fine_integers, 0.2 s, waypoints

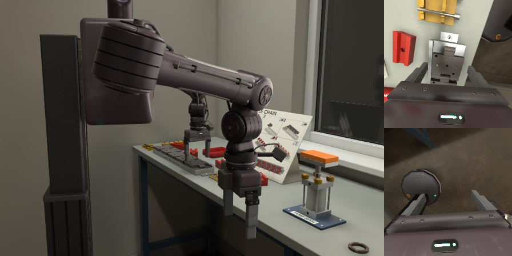R 283 -369 138, -1 0 -100, 7 -100 0, 110. L 377 448 70, 0 0 -100, -94 -35 0, 97. Base. Camera 31 -1068 471, 20 96 -17, 98 -21 0
28316,-36856,13844,31385,1114,-120,11000,37706,44796,7049,25849,-17846,-71,9674,0,0,0

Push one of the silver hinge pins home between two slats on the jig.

28313,-36864,13837,31389,1112,-123,11000,38175,43155,7279,27692,-14800,-80,5763,2,1,0
